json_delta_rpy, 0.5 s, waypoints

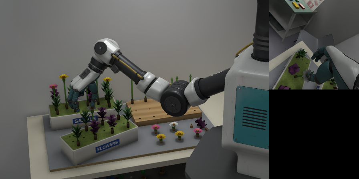R 634 -167 203, 5 -3 -100, 58 82 1, 44, tips 15 17 124, 24 76 125, 6 77 125, -10 41 66, -21 39 59. Base. Camera -163 1013 989, 40 -79 -46, -90 -44 -2

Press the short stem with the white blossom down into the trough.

{"arm": {"position": {"x": 0.8, "y": 0.4, "z": 1.6}, "rotation": {"roll": 0.4, "pitch": 0.1, "yaw": 0.1}, "grip": 0.45, "thumb": {"thumb_x": 0.1, "thumb_y": 1.2, "thumb_z": 0.9}, "index": {"index_x": 0.8, "index_y": 0.1, "index_z": 0.2}, "middle": {"middle_x": 0.0, "middle_y": 0.1, "middle_z": 0.0}, "ring": {"ring_x": 0.0, "ring_y": 0.2, "ring_z": 0.1}, "little": {"little_x": 0.3, "little_y": 0.1, "little_z": -0.4}}, "base": {"forward": 0.2, "left": 0.1, "turn_left": 0.0}}
